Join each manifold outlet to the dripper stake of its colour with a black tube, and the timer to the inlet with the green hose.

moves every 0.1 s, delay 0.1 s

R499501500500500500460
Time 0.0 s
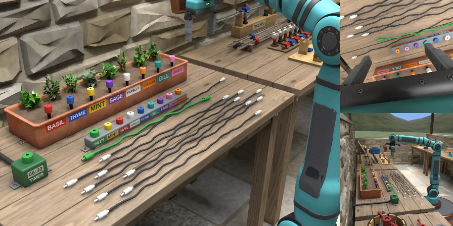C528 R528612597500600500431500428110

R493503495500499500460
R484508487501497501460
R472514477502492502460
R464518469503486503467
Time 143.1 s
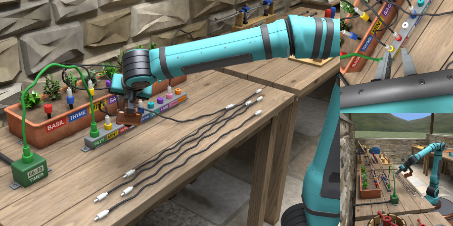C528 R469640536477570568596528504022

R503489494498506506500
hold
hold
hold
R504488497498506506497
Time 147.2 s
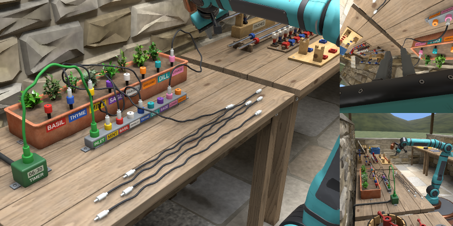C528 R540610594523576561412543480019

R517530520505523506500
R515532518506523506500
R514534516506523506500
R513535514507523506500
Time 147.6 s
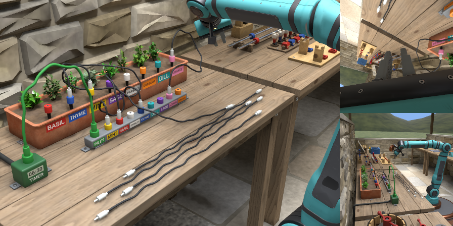C528 R546620600534574558407536507019

R511537513507523506500
R510537512508523506500
R510537511508523505500
R510537511509522505500
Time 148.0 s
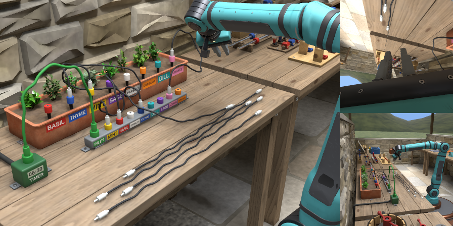C528 R550632604543572554411528535019

R509537511509522505500
R509537510510522504500
R508538510510522504500
R509540509511522504500
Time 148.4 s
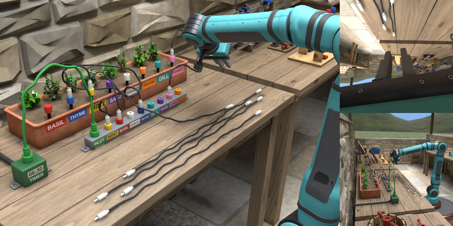C528 R554645608553569549422517560019

R509543509512520505500
R508548507511517505500
R506551506509512505500
R503547503505507503500
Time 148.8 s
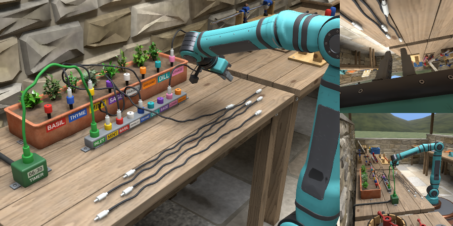C528 R557659610560566545437504578019

R500538502502503502500
R499523500
hold
R499504500500500500500
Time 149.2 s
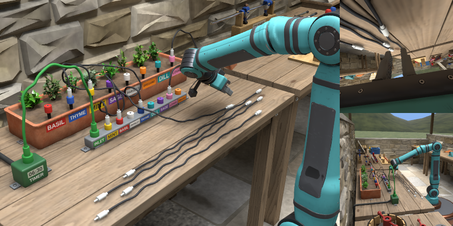C528 R558671611560566545441500580019

hold
hold
R501508497
R504516494499500500500
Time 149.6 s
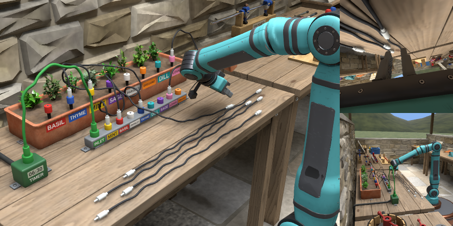C528 R558672611560566545441500580019

R505522492
R504523493499501500500
R502518495
R500513499
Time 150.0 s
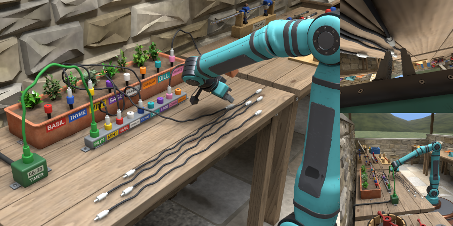C528 R559678608560567544441500581019

R497508503
R495505507
R493504509
R494504508
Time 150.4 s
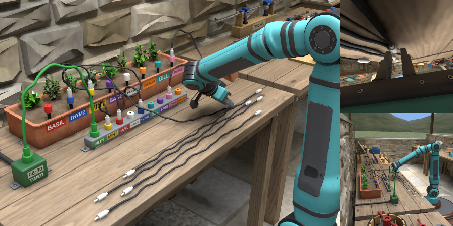C528 R559681609561567543441500581019

R495506506
R497509504
hold
R498510503500499501496
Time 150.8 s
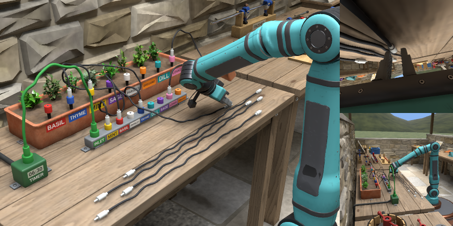C528 R558681610561566543442501581020

hold
hold
hold
hold
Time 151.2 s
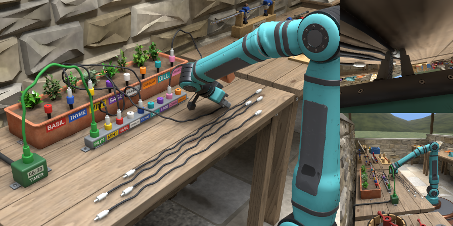C528 R557683611561567544441501581016

R500500500
R500501500500500500484
hold
hold
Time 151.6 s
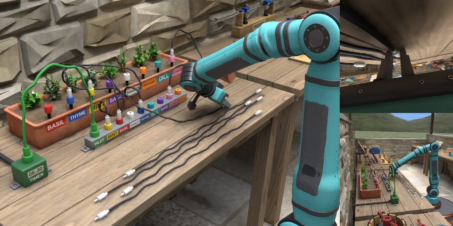C528 R557683611560567544441500581013

hold
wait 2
R499489500
R499476500500500501500
R499458500499501502500
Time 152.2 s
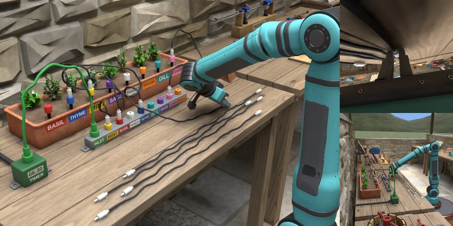C528 R557680611560567544441500581012

R499447501497501504500
R500439501495502506500
R500435501494502509500
R500433501493502510500
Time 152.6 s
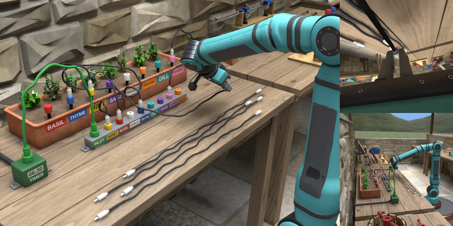C528 R557661611556573539442500582012

R499433501493502511500
R498433500492502511500
R497433500492502511500
R491433497492502511500
